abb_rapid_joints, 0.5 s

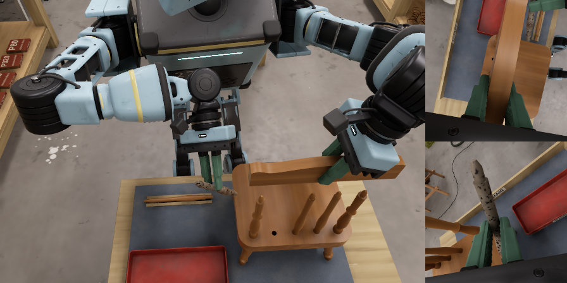R joints 135 23 -93 122 -125 94 -51, 520 -46 309, 75 0 -66, -33 -87 -37, 12. L joints 139 21 -74 56 110 -106 129, 602 135 443, -3 -34 -94, -100 9 0, 20. Torso joints 355. Base. Camera 872 -94 921, -60 8 -79, 15 99 -1
T_ROB_R: MoveAbsJ [135.4,22.7,-92.8,122.4,-125.2,93.6,-51.1], vmax, fine, tool0;
T_ROB_R: g_MoveTo 11.8;
T_ROB_L: MoveAbsJ [138.8,21.4,-73.8,55.8,109.7,-106.3,128.7], vmax, fine, tool0;
T_ROB_L: g_MoveTo 19.8;
Set_torso [354.6];
Set_base [0.0,0.0,0.0];

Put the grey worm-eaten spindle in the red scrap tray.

T_ROB_R: MoveAbsJ [130.0,36.0,-88.8,123.7,-116.6,89.6,-45.2], vmax, fine, tool0;
T_ROB_R: g_MoveTo 0.0;
T_ROB_L: MoveAbsJ [138.5,21.5,-73.9,56.1,109.7,-106.1,128.7], vmax, fine, tool0;
T_ROB_L: g_MoveTo 0.3;
Set_torso [356.9];
Set_base [0.0,-0.2,0.0];
